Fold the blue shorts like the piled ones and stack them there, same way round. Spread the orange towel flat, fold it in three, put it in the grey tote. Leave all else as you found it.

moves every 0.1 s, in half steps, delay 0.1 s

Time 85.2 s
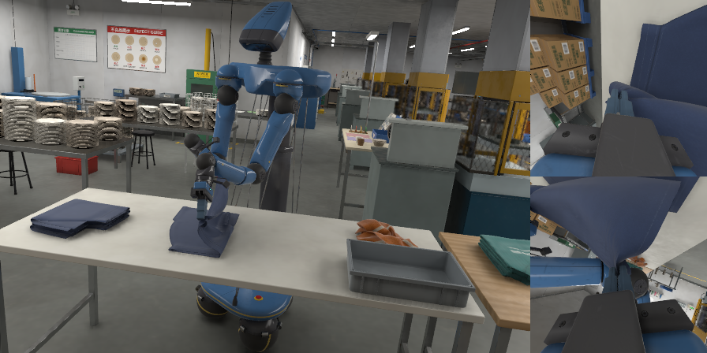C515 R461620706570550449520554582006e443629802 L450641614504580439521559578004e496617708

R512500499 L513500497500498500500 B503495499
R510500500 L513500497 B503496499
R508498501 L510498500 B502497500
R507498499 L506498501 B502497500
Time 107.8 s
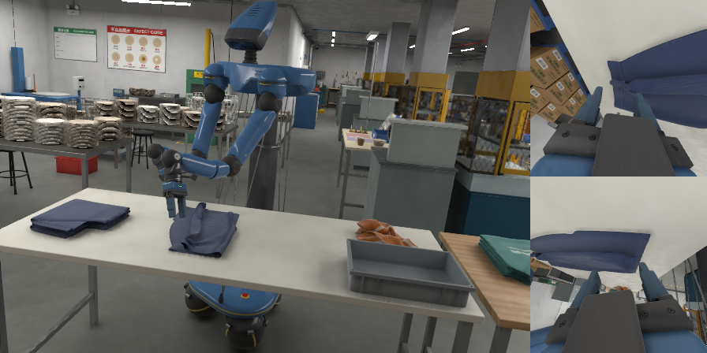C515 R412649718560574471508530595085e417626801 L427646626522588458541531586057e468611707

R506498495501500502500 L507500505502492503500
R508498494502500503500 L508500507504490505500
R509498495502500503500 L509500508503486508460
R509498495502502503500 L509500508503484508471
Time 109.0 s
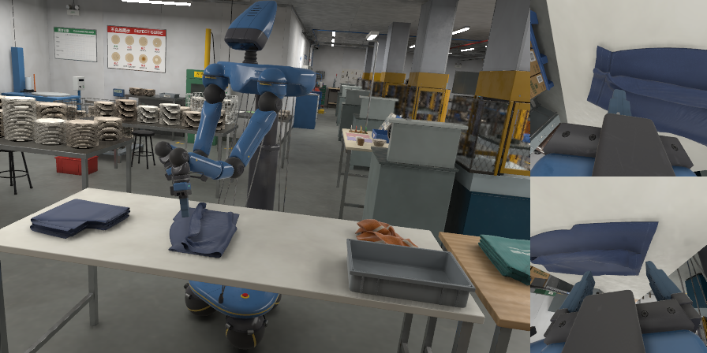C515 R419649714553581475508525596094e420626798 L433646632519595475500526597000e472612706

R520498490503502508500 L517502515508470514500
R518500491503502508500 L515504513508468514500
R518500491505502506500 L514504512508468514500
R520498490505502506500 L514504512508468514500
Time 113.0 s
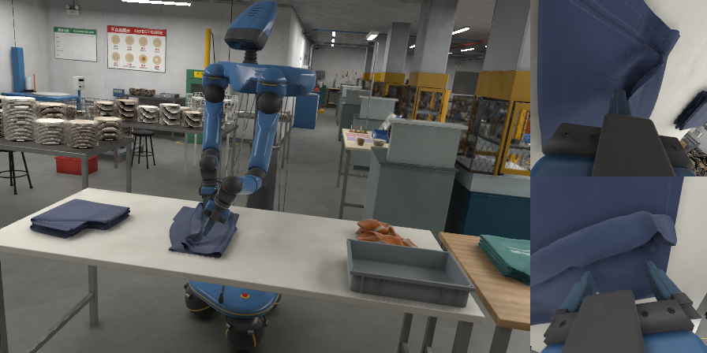C515 R450666700510599498514500599094e437619780 L450666638458591498410458497000e498624715

R500506500 L500506500
R501506502 L500504500
R501506502 L500504500
R500504500
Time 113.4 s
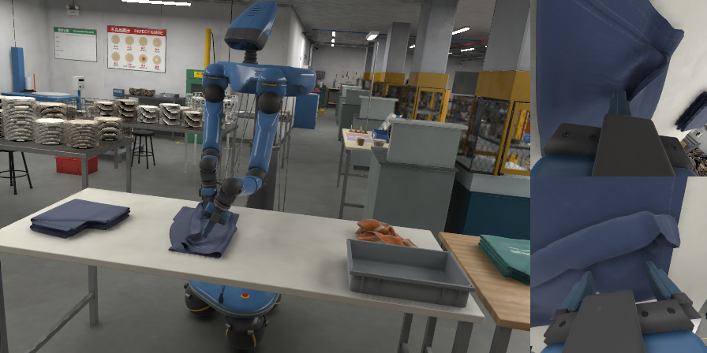C515 R450668700510599498514500599094e437619780 L450668638458591498410458497000e498624715

R500502500 L500502500
R500502500
hold
hold
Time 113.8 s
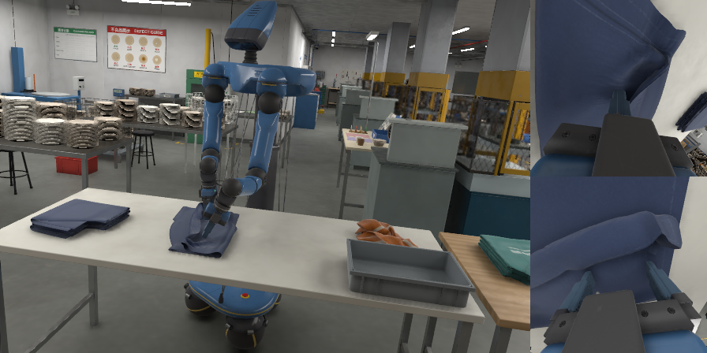C515 R450669700510599498514500599094e437619780 L450668638458591498410458497000e498624715

hold
hold
hold
R499498498
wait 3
R496500501 L496500501
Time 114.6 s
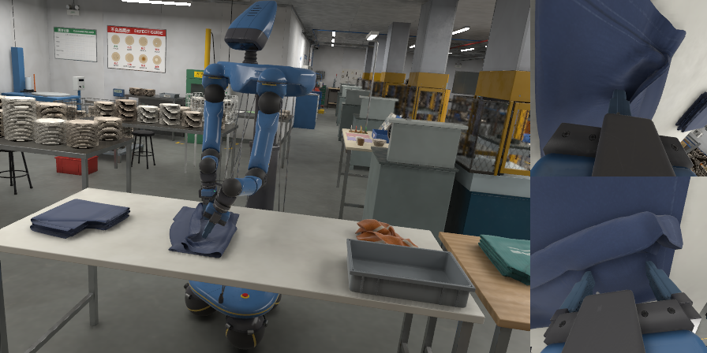C515 R450669700510599498514500599094e437619780 L450668638458591498410458497000e498624715

R491500502 L493500501
R484500502 L486500501
R477500506 L477498500
R469498506 L473498498
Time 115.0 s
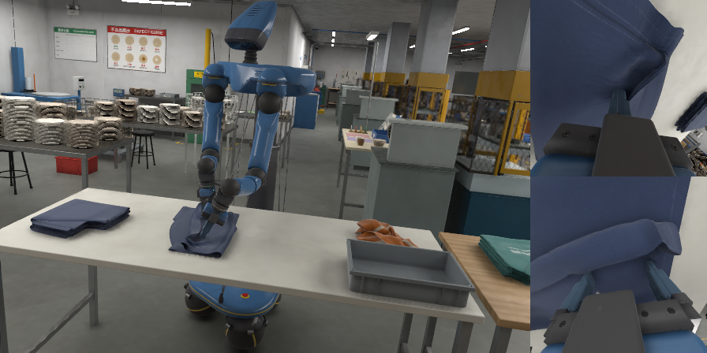C515 R447669700510599498514500599094e436619780 L448669638458591499410458497000e498624715

R465498504 L472498499
R465500504 L470498501
R465500507 L470500501
R465500507 L469500499
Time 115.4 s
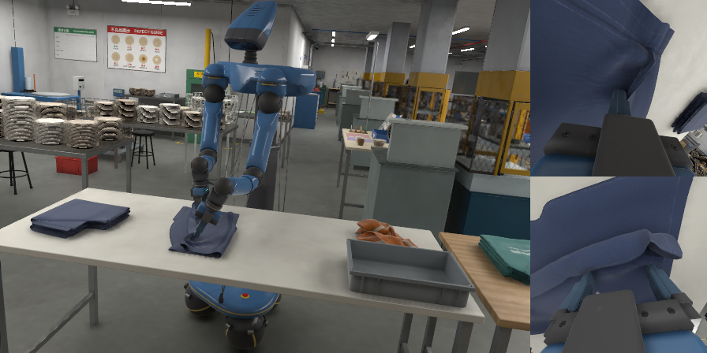C515 R440669701510599498514500599094e434620781 L441668638458591499409458497000e495623713

R464500506 L469498499
R464500506 L469498499
R464500506 L470498501
R464498506 L469496499
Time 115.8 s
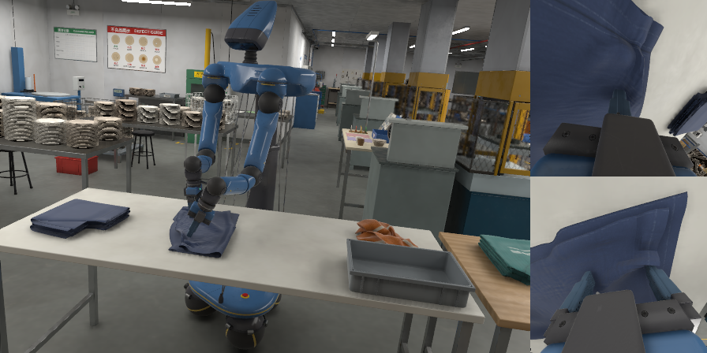C515 R432669703510599498514500599094e431620783 L435668638458591499409458497000e492622712

R462498507 L469496499
R463498508 L469496499
R463498508 L470496501
R465498507 L470494501
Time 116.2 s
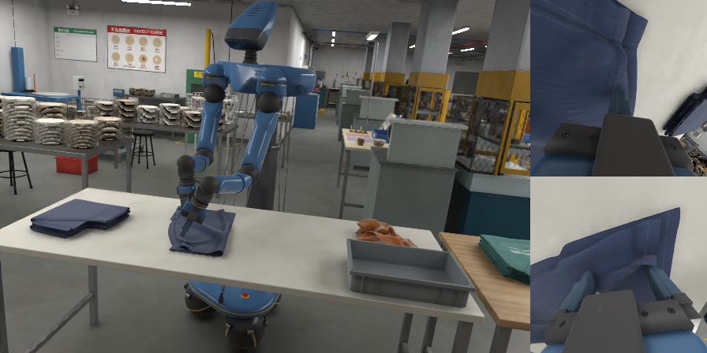C515 R423669704510599498514500599094e428621784 L428668638458591499409458497000e489620710

R465498507 L469492499
R465494507 L470492501
R465490507 L470488501
R467488506 L470484501
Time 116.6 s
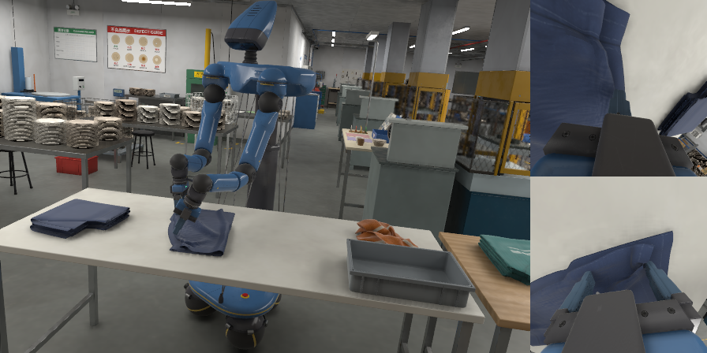C515 R415668705510599498514500599094e425621784 L421666638458591498409458497000e486618708

R468486505 L470482501
R471484505 L473482501
R475484504 L477484500
R482488504 L484488500
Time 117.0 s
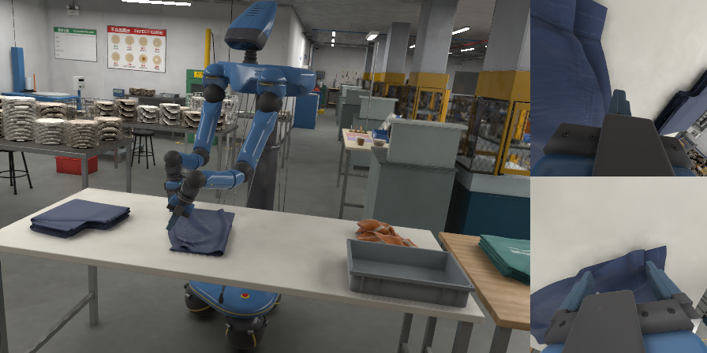C515 R409665707510599498514500599094e423620784 L414662638458591498409458497000e482616706

R490494503 L490490500
R497498502
hold
hold
hold
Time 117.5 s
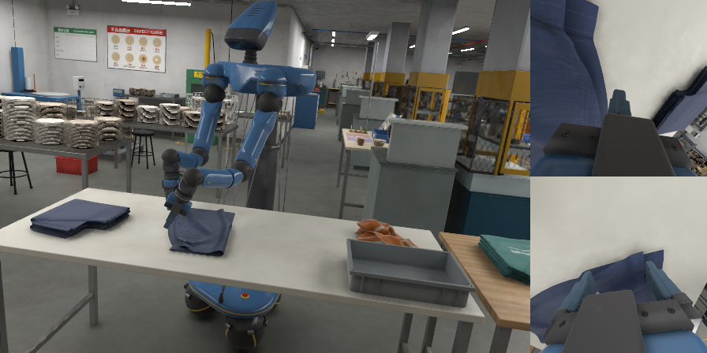C515 R407663707510599498514500599094e422620784 L412661638458591498410458497000e481615705

R500498500500500500460 L502500503
R500496503500500500460 L503498508499500498500
R501496504498500501460 L510498513
R501494507500500503500 L516496520499502498500
R502492509501500504460 L521496530500502497500
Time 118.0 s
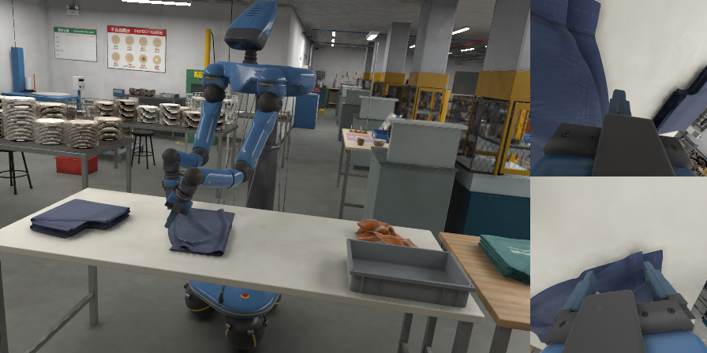C515 R407663708510600498514501599079e422620784 L414661639458591498409458497000e481617707

R502492509501500504460 L524496534500502497500
R500492513501500504460 L530496542499502496500
R501492517501502504460 L535496549501502494500
R502492519501502504460 L536496556501502494500
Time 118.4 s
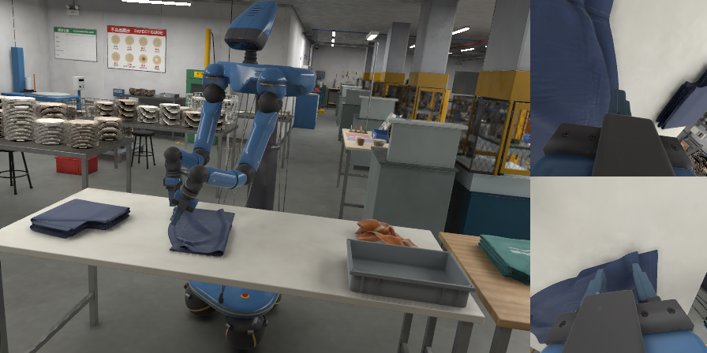C515 R407661710506600499514501599041e423621786 L419660647460592498408460499000e485621714

R502492519502500506500 L540498560501502494500
R502494519502500506500 L539500563501502494500
R505498519502500506500 L539500563501502494500
R506500521501500504500 L539500566501504492500
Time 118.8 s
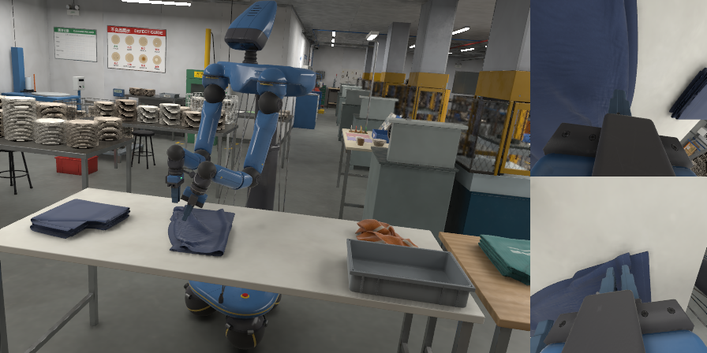C515 R407660714502600499514500599014e424623789 L428659660464593499407464500000e492626724

R506502523 L541502572500504490500
R508506527 L542504576500504490500
R511506527 L543504581500504490500
R511508527 L542504584500504490500
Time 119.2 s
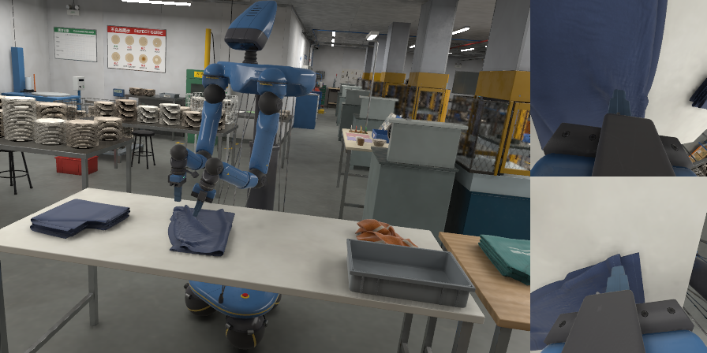C515 R408660719500600500515500599000e426625794 L437660676470596499404470503000e499630736

R510512525 L544506582501504489500
R509512521 L542508579501504489500
R508512517 L536508576500504490500
R505512509 L533508568500504490500
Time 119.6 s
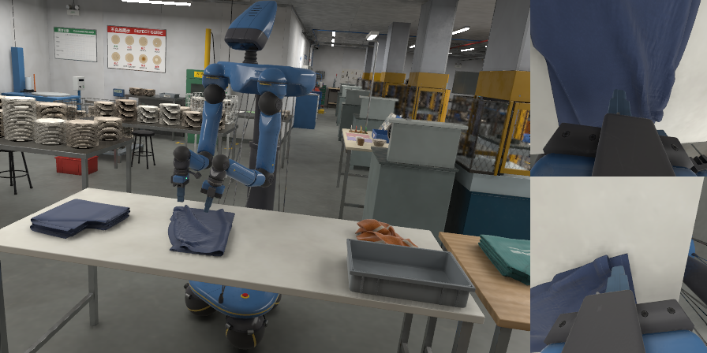C515 R411663724500600500514500599000e427627799 L446661694478598500403478505000e509631750

R502512503 L530510561501504489500
R501512502 L524510550501504489500
R500512500 L520510538499506488500
R500510500 L515512529500506487500
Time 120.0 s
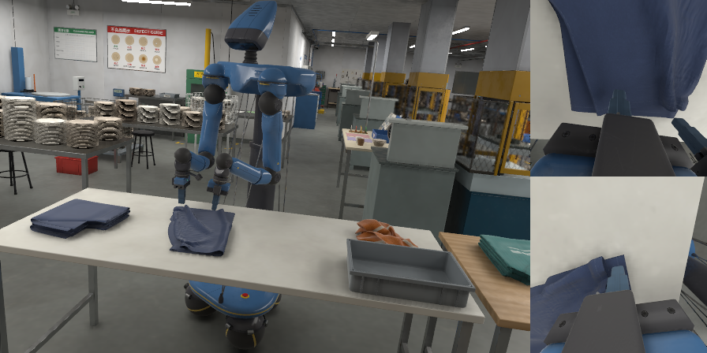C515 R411666726500600500514500599000e428628801 L453663707486599500401486508000e518630757

R500510500 L513516526500504487500
R500510500 L508516519500504490500
R500508500 L507514512501504492500
R500506500 L506510508499502493500
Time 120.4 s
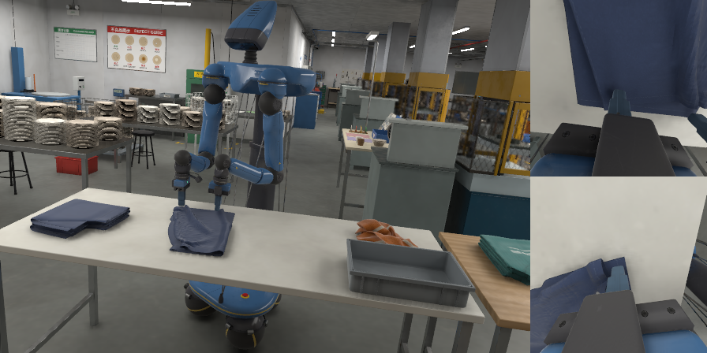C515 R411668726500600500514500599000e428628802 L456666713495600500401495512000e521630758

R500504500 L502508506501502494500
R500502500 L501506504502502496500
R500502500 L501502502500502497500
hold
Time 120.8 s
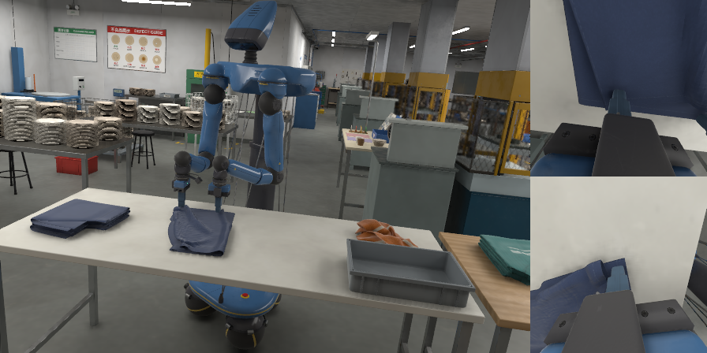C515 R411669726500600500514500599000e428628802 L457668714500600500401500514000e521630757

L500500500
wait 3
R500500500 L500500500
R500502500 L500502500
hold
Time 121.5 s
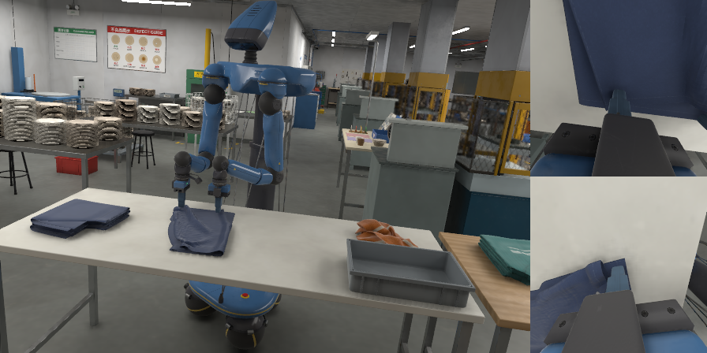C515 R411669725500600500514500599000e428628802 L457669714500600500401500515000e521630757

L500502500
R500502500
L501502502
L501502502
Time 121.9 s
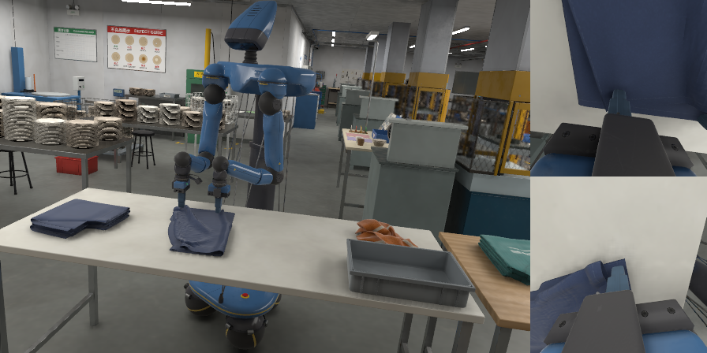C515 R411670726500600500514500599000e428628802 L457669714500600500401500514000e521630757

R500500500 L500502500
R500502500
L503500500
L507502502
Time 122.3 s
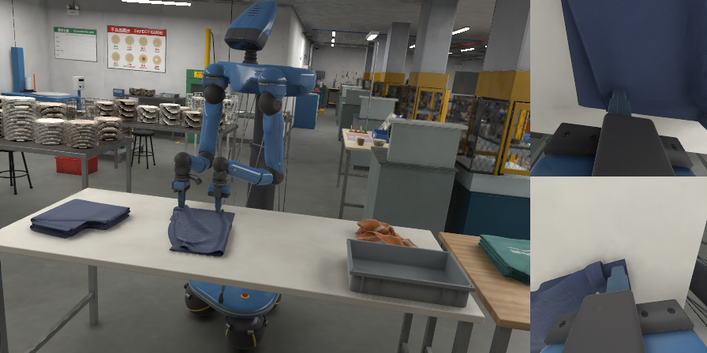C515 R411670725500600500514500599000e428628802 L457670714500600500401500515000e521630757

R500502500 L510502503
L513500500
L514500502
L514502502
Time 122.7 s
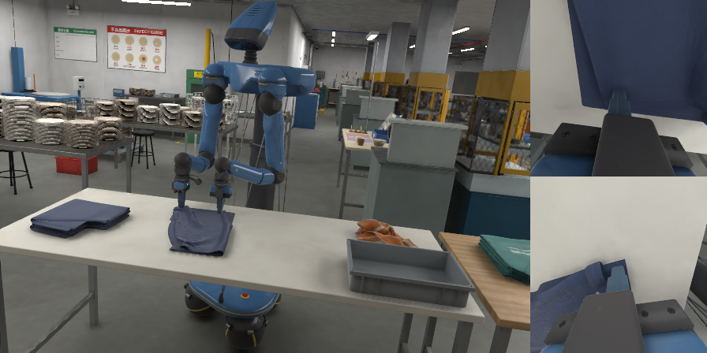C515 R411671725500600500514500599000e428628802 L459670715500600500401500514000e523630758

R501500502 L516502500
R501502502 L517502502
R500502500 L517504502
L517504502
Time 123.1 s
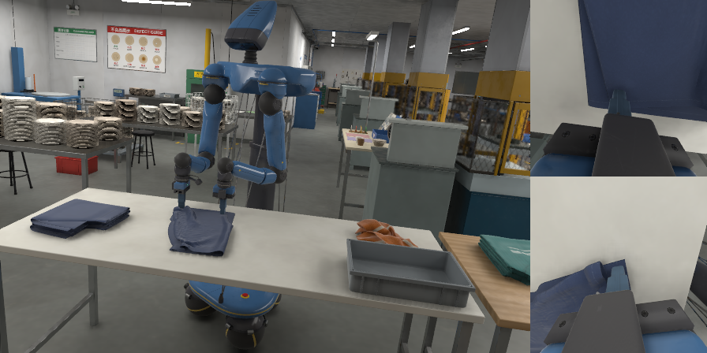C515 R411671726500600500514500599000e428628802 L462670715500600500401500514000e525629761

L517504502
R500500500 L517502502
L517502502
R500502500 L517502502
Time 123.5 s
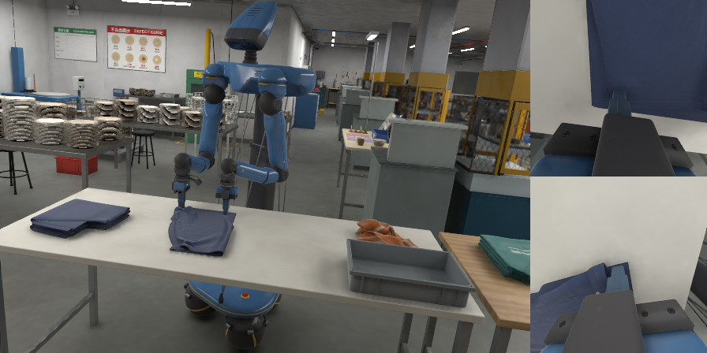C515 R411671726500600500514500599000e428628802 L466671715500600500401500515000e527628763

L517502502
L514502502
L511502501
R500500500 L510502503
